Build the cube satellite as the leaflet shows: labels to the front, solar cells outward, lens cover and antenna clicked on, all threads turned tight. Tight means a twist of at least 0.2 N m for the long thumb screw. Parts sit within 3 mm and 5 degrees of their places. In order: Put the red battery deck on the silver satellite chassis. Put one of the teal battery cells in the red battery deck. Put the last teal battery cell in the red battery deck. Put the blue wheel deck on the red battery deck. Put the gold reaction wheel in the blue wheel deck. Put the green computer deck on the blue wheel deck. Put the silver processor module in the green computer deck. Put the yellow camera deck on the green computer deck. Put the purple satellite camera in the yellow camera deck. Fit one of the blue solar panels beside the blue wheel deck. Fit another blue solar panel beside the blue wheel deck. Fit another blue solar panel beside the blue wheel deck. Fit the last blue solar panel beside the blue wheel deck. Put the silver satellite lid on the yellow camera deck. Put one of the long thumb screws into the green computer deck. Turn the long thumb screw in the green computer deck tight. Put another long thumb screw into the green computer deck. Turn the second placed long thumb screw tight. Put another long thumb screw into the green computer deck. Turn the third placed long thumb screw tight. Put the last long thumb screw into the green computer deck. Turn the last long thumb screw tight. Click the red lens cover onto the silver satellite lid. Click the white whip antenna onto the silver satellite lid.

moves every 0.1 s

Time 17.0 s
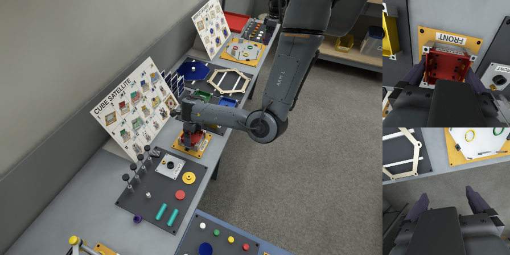C550 R612664555500600500543500590094e649532577 L503709411499600500457500410094e555619354

L501483501
L500468498500498500493
L497466484500492500500e515506509
L495472469500486499483e515505507
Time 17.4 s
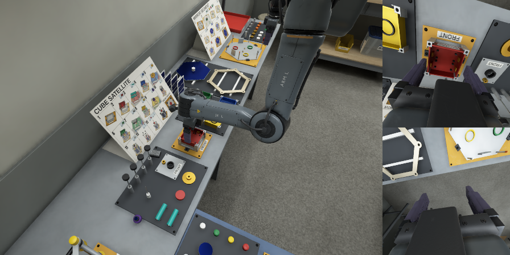C550 R612664555500600500543500590094e649532577 L502698408499600501462500407094e559621356

L494486457500480499500e514500497
L492498450499475500478e513496487
L493504447499474499500e512494484
L493505447500474500490e510493485
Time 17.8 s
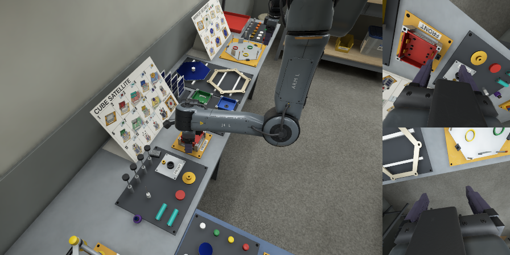C550 R613664555500600500543500590094e649532577 L499695387500600500496500400067e565620352

L492505448500474500500e509494487
L492505448500474500490e506495489
L492504449500475500500e504495490
L491505448499475500492e501496492
